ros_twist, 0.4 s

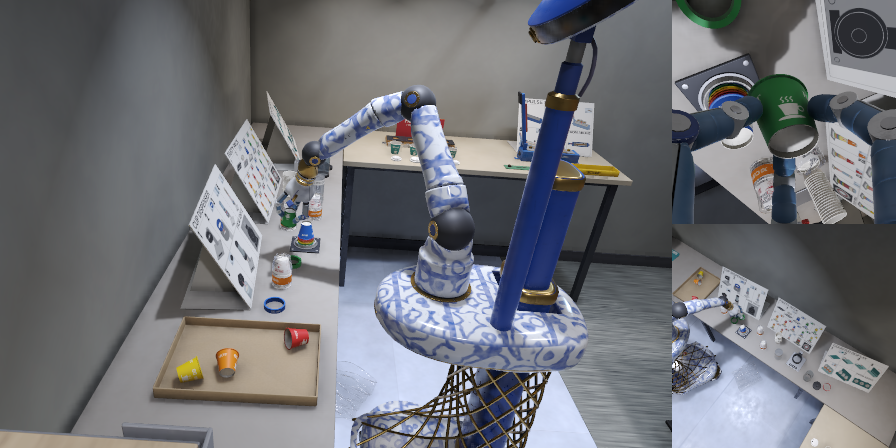R 492 -328 147, 28 -26 -92, 66 -65 38, 38, tips 0 -26 146, 24 14 146, -23 14 146. Base. Camera 358 1110 877, -1 -89 -46, -100 -3 7

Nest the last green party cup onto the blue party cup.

twist: {linear: {x: -0.009, y: -0.016, z: -0.003}, angular: {x: 0.02, y: 0.00, z: -0.03}}
gripper: {position: 0.023}
thumb: {thumb_x: 0.000, thumb_y: 0.000, thumb_z: 0.000}
index: {index_x: 0.000, index_y: 0.000, index_z: 0.000}
middle: {middle_x: 0.000, middle_y: 0.000, middle_z: 0.000}
cmd_vel: {linear: {x: 0.000, y: 0.000}, angular: {z: 0.000}}
